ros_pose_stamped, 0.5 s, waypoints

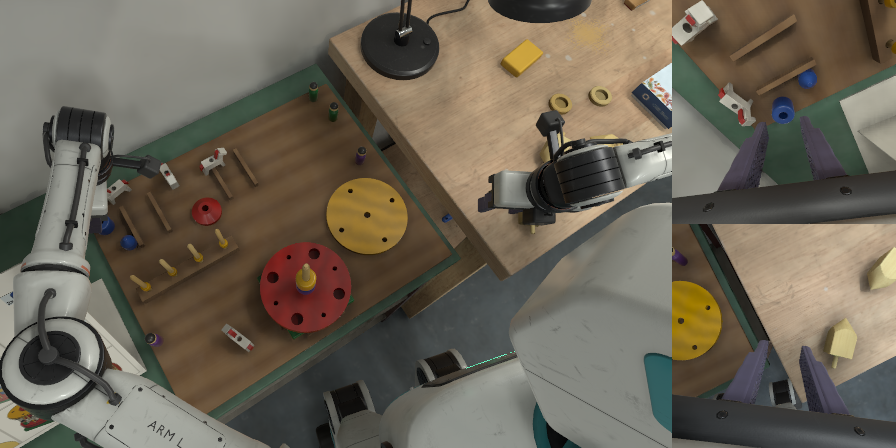R 367 -169 153, 24 -9 -97, -34 -94 0, 42. L 578 497 80, 3 33 -94, -99 11 0, 43. Base. Camera 177 234 871, 31 -17 -94, -31 -95 7
right_pose: {position: {x: 0.3674, y: -0.1689, z: 0.1532}, orientation: {x: 0.977, y: -0.169, z: 0.128, w: 0.022}}
right_gripper: {position: 0.0421}
left_pose: {position: {x: 0.5776, y: 0.4970, z: 0.0797}, orientation: {x: -0.658, y: 0.735, z: 0.112, w: 0.123}}
left_gripper: {position: 0.0426}
base: {forward: 0.0000, left: 0.0000, turn_left: 0.000}

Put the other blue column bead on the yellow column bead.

right_pose: {position: {x: 0.3674, y: -0.1691, z: 0.1534}, orientation: {x: 0.977, y: -0.169, z: 0.128, w: 0.022}}
left_pose: {position: {x: 0.5757, y: 0.4976, z: 0.0377}, orientation: {x: -0.658, y: 0.734, z: 0.112, w: 0.124}}
base: {forward: 0.0000, left: 0.0000, turn_left: -0.001}
